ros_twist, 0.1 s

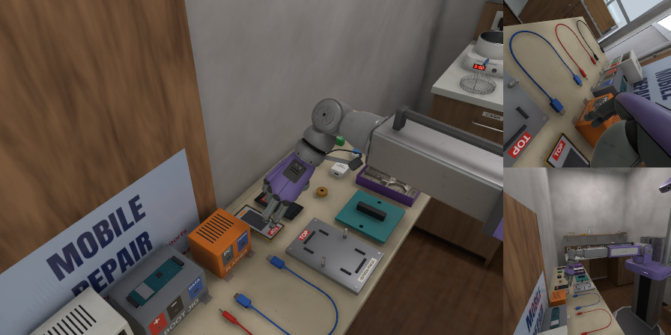R 748 -157 997, 28 -14 -95, 27 96 -6, 74, tips 15 4 123, 24 93 122, 6 93 123, -9 31 78, -19 32 70. Base. Camera 539 393 1618, 35 -68 -65, -91 -42 -5

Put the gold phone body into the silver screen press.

twist: {linear: {x: 0.170, y: -0.037, z: -0.128}, angular: {x: 0.22, y: 0.38, z: 0.03}}
gripper: {position: 0.072}
thumb: {thumb_x: 0.000, thumb_y: 0.071, thumb_z: -0.002}
index: {index_x: -0.003, index_y: -0.047, index_z: 0.000}
middle: {middle_x: -0.001, middle_y: -0.045, middle_z: 0.000}
ring: {ring_x: 0.000, ring_y: 0.000, ring_z: 0.000}
little: {little_x: 0.000, little_y: 0.000, little_z: 0.000}
cmd_vel: {linear: {x: 0.000, y: 0.000}, angular: {z: 0.00}}
